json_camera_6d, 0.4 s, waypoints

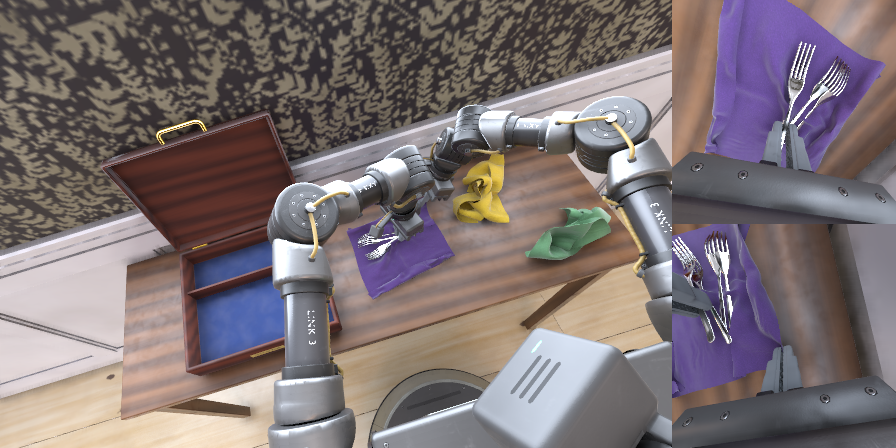R 229 -61 1000, -22 56 80, -26 -82 51, 2. L 167 25 938, 14 48 86, -51 -71 48, 8. Base. Camera 883, -15 -49 -86
{"right": {"position": [0.229, -0.061, 1.000], "rotation": [-0.942, 0.094, -0.322, -0.255, -0.824, 0.505], "gripper": 0.002}, "left": {"position": [0.167, 0.025, 0.938], "rotation": [-0.848, 0.510, -0.145, -0.511, -0.711, 0.483], "gripper": 0.008}, "base": [0.000, 0.000, 0.000]}

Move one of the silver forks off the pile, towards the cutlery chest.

{"right": {"position": [0.229, -0.061, 1.000], "rotation": [-0.942, 0.095, -0.322, -0.255, -0.825, 0.504], "gripper": 0.000}, "left": {"position": [0.168, 0.026, 0.928], "rotation": [-0.857, 0.498, -0.137, -0.496, -0.720, 0.486], "gripper": 0.008}, "base": [0.000, 0.000, 0.000]}
